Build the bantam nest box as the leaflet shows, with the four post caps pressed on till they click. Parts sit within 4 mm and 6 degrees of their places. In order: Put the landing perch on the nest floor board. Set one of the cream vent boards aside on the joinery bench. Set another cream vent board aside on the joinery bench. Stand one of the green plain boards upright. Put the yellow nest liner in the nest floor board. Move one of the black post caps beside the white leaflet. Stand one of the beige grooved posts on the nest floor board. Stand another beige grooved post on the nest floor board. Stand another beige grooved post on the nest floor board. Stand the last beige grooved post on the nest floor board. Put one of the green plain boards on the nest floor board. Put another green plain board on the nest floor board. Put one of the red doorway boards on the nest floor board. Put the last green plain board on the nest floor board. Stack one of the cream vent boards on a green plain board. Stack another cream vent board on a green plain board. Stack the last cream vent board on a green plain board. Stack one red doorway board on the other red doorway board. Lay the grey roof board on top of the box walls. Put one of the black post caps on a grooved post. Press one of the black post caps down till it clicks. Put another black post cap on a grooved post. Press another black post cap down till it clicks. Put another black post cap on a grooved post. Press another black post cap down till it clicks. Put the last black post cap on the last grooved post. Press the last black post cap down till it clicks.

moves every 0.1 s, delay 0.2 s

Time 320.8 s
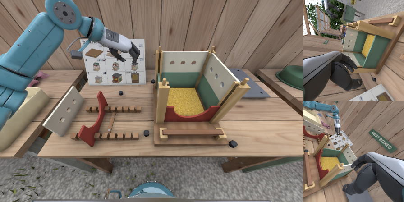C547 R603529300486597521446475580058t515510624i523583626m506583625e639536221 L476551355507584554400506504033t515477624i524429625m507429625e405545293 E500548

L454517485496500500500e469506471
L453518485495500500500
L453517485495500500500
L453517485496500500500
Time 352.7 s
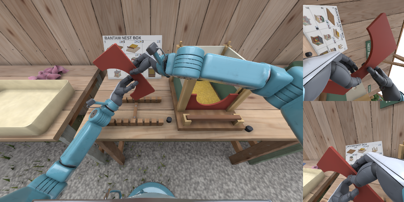C547 R485553339418557507502491600003t516539623i523558625m505557625e595542298 L487566340586449506505497400022t515472624i524434625m507435625e420606248 E500548

R499464500500500496500 L468508493502500505500
R499454500500500495500 L461503489503500510500
R500449499500500494500e492458499 L461495485504500514500e459483486
R503447500500500494500e491458497 L465488483505501517500
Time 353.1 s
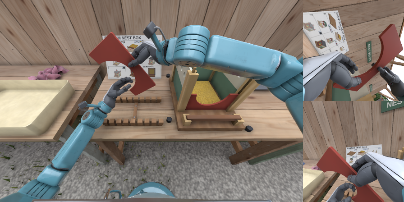C547 R485543339421561507502491600003t515539623i523557625m505557625e593536298 L477569338588453505505499400022t515472624i524435625m507435625e416606245 E500548

R508447500500500493500e494460494 L468484482506501518500e474483494
R514449500500500492500 L468484481506501518500e455467488
R523454499500500490500 L468486481506501518500
R530459499501500489500 L468484482506501519500
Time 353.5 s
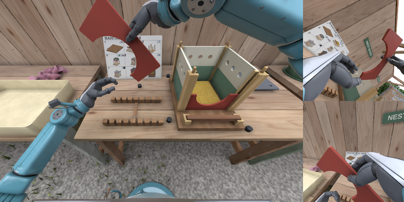C547 R487521339427568507501491600003t515539623i523557625m505557625e590519297 L463565331597475501503508400022t515472624i524435625m507435625e400598239 E500548

R539470499501500489500 L469483482506501518500
R546480499500500489500 L470483481506501518500
R550489499500500489500 L470484481506501518500
R550494499500500489500e523495485 L470484482505501518500
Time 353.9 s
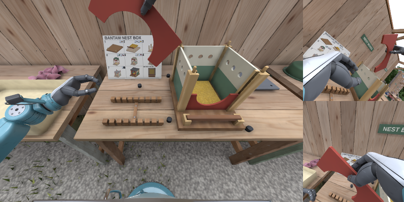C547 R502506339438578507499490599003t515539623i523557625m505557625e593508293 L449559322600502499499516401022t515472624i524435625m507435625e382580233 E500548

R550497499500500488500e523496484 L470484481505502518500
R551498500500500487500e522498484 L470484481506502518500
R551499500500500487500e519498485 L469485482506501518500
R550500499500500486500 L469485482506501518500
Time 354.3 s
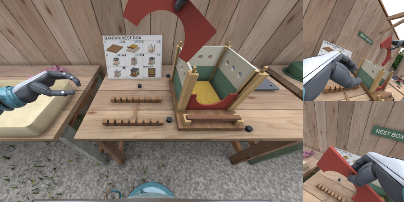C547 R523505338452587508497490599003t515539623i523557625m505557625e602506286 L436554315596528499492523403022t515472624i524435625m507435625e375568225 E500548

R549500498500500486500 L469485481505501518500
R549501499500501485500 L469485481505501518500
R550501499500501485500 L469484481506501518500
R550503499500500484500 L469485481506501518500
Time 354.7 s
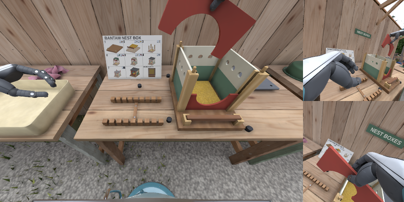C547 R545505338470595508495490599003t515539623i523557625m505557625e610506280 L424548307585553501484527405022t515472624i524435625m507435625e374564220 E500548

R549506499500500484500 L470485481506501518500
R546511500500500484500e514503486 L470485481505501518500
R532522500499500487500 L470485481505501518500
R518532499500500491500 L470485481505501518500
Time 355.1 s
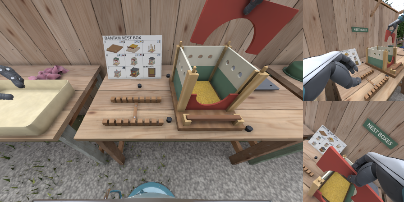C547 R567507338492599508494491599003t515539623i523557625m505557625e616507275 L411542299568573505475530408022t515472624i524435625m507435625e373562220 E500548

R507533500500500495500 L471486481506501518500e496487499
R502525500 L471486481506501519500e496486497
R499513499 L471486480505501519500
R499504500 L471486480505501518500
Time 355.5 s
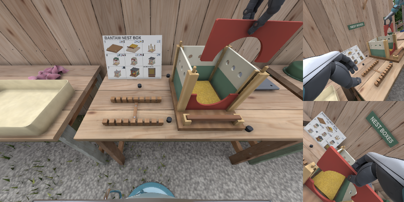C547 R574519338504600508493492599003t515539623i523557625m505557625e622512271 L397537291547587511466530411022t515472624i524435625m507435625e371558220 E500548

L472487481505501518500
L474487483505501517500
L479490486504501514500
L485493490503500510500
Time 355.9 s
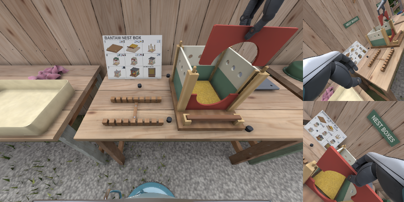C547 R574521338504600508493492599003t515539623i523557625m505557625e623514271 L385531283523596518457527414022t515472624i524435625m507435625e370554221 E500548

L492497495
hold
L500500500
hold
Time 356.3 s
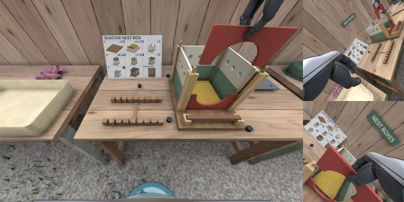C547 R574521338504600508493492599003t515539623i523557625m505557625e623514271 L379529280512597522454525415022t515472624i524435625m507435625e370552222 E500548

hold
R499506500499501498500
R499512500499502496500
R499516501
R500516501
R500510500
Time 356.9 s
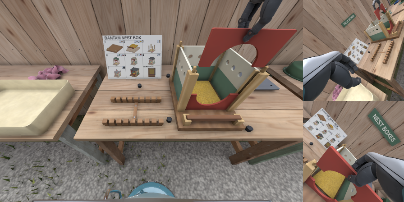C547 R574524338506600507494493600003t515539623i523557625m505557625e622514271 L379529280512597522454525415022t515472624i524435625m507435625e370552222 E500548

hold
hold
R500501500499500500500
R500503500
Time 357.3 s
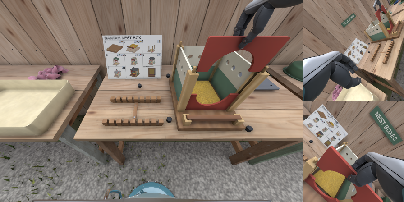C547 R574528338507599507494493600003t515539623i523557625m505557625e623516271 L379529280512597522454525415022t515472624i524435625m507435625e370552222 E500548

R499504500
R500503500500501499500
R500503500
R500503500500500500500
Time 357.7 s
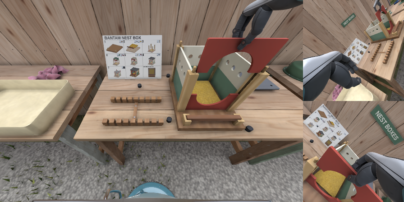C547 R574529338507600506494494600003t515539623i523557625m505557625e623516271 L379529280512597522454525415022t515472624i524435625m507435625e370552222 E500548

hold
hold
hold
R500507499
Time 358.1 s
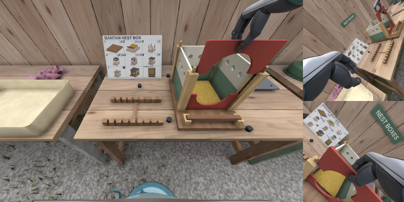C547 R574530338508600506495494600003t515539623i523557625m505557625e623517271 L379529280512597522454525415022t515472624i524435625m507435625e370552222 E500548

R500516499
R500525500
R500530500e507510494
R500534500e508512493
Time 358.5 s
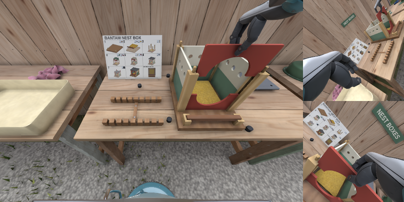C547 R574535338508600506495494600003t515539623i523557625m505557625e624518270 L379529280512597522454525415022t515472624i524435625m507435625e370552222 E500548

R500535499t500520491i498488495e507511493
R500534500e506513496
R500530500e505512495
R500524499
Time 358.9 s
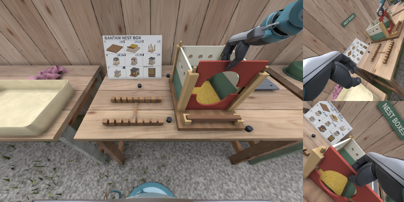C547 R574549338508600506495494600003t515539623i523557625m505557625e627523268 L379529280512597522454525415022t515472624i524435625m507435625e370552222 E500548

R500516499
R500510500
R500508500
hold
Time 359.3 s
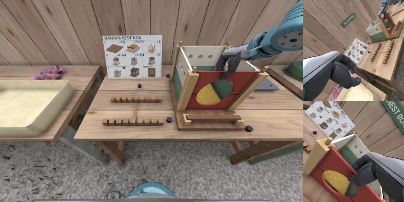C547 R574558338508600506495494600003t515539623i523557625m505557625e629527267 L379529280512597522454525415022t515472624i524435625m507435625e370552222 E500548

hold
hold
hold
Rt500510496i499494498m500494497 L504508505503498499500
Rt500500501i500499500m500499500 L508518511506496497500
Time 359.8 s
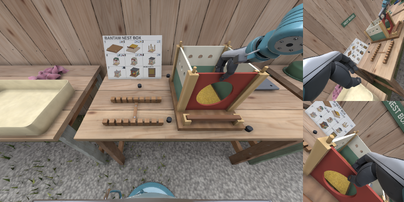C547 R574559338507600506495494600003t515539623i523557625m505557625e629528267 L379529280512597522454525415022t515472624i524435625m507435625e370552222 E500548

R499501500t500499500i500501500m500501500 L512530518508494495500
Rt500499500i500502500m500502500 L515537523511492494500
Rt500499499i500503500m500503500 L518542526513491494500
R500499500t500498500i500503500m500503500 L518543527513490493500e529549481
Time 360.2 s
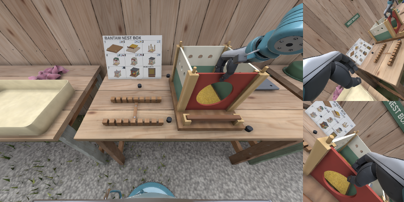C547 R574560338508600506495494600007t514536624i523558625m505558625e629528267 L383538286515594531462534414022t515472624i524435625m507435625e372560219 E500548

R500492500t500494500i500506500m500506500 L519543527513490492500
R499483499t500493500m501505500 L520542527512490492500
R499474499t501494500i501503500 L523539529511490491500
R499468499t501496500i501502500m501503500 L526533532508490489500
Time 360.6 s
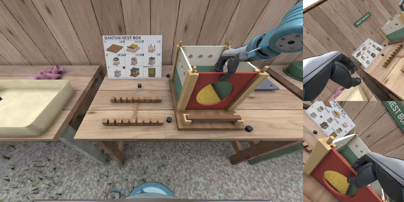C547 R574558337508600506495495600016t514533624i523563625m505563625e629528267 L391555298518585550478553418022t515472624i524435625m507435625e384580212 E500548

R499465499t500492501i501507500m500507500 L531521533503491487500
R499466500t500487501i500512500m500512500 L533507532498493485500
R499472500t500483500i500516500m500516500 L532492527493496484500e488496530
R499480500t500484500i500516500m500516500 L529481522489498485500
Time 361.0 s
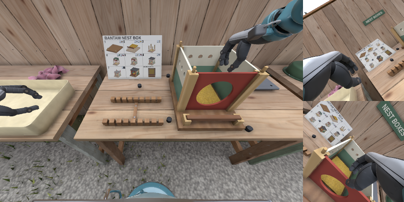C547 R573544337507600506495494600030t515525624i524569625m506569625e627523269 L403567311524577559498561421022t515472624i524435625m507435625e396593211 E500548

R500490500i500510500 L525474517487500487500
L523471514486501487500
R500500500 L523469513486501487500
L523468513486502487500
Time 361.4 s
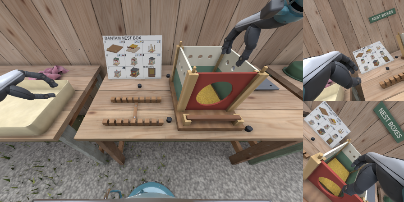C547 R573537337507600506495494600064t515507624i524586625m506587625e625520270 L415559319539579547511546412022t515472624i524435625m507435625e387587225 E500548

L523469513486502487500
L522469512487502488500
L519467506489501489500
L514465496491501491500t500502500i500497500m500498500
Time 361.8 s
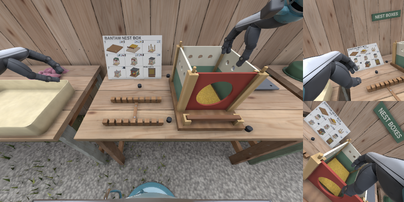C547 R573537337508600506495494600066t515506624i524587625m506587625e625520270 L425546324555579529516524404022t515472624i524435625m507435625e375566239 E500548

L508462482t500508500i500491500m500492500
L503459472499500498500t500513500i500486500m500487500
L501458468t500517500i500484500m500483500
L500460469t500515500i500486500m500485500
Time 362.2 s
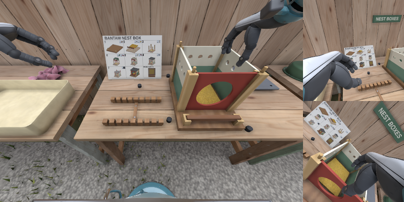C547 R573537337508600506495494600066t515506624i524587625m506587625e625520270 L430531320562576521517513402032t515476624i524429626m507430625e369544240 E500548

L500468475
L500478482
L500489490
hold
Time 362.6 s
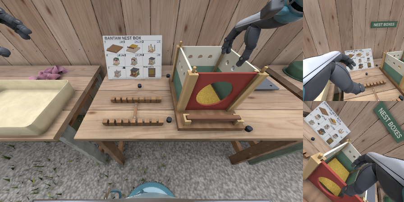C547 R573537337508600506495494600066t515506624i524587625m506587625e625520270 L430516308562575521517513402064t515493625i524413626m507413626e368534235 E500548

hold
hold
hold
R500497500 L500497500
R500489499501500500500e496506508 L500490499e500486494
